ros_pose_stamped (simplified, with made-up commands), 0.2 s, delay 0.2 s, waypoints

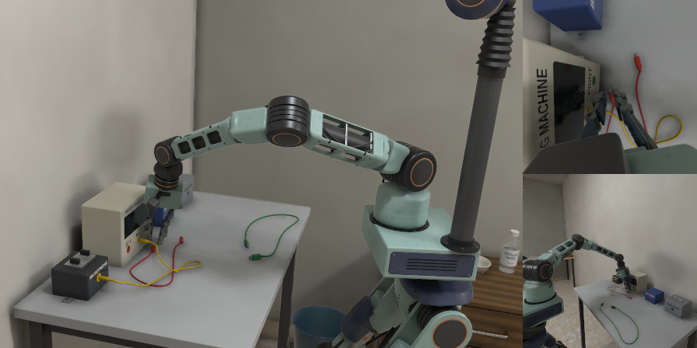R 666 -121 44, 18 -25 -95, -98 -8 -16, 18. Base. Camera 451 1368 727, -4 -95 -31, -100 3 6
pose: {position: {x: 0.6655, y: -0.1211, z: 0.0442}, orientation: {x: 0.718, y: -0.679, z: 0.151, w: 0.029}}
gripper: {position: 0.0183}
base: {forward: 0.0000, left: 0.0000, turn_left: 0.000}

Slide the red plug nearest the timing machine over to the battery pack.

pose: {position: {x: 0.6650, y: -0.1241, z: 0.0339}, orientation: {x: 0.720, y: -0.676, z: 0.153, w: 0.028}}
gripper: {position: 0.0175}
base: {forward: 0.0003, left: -0.0008, turn_left: 0.000}
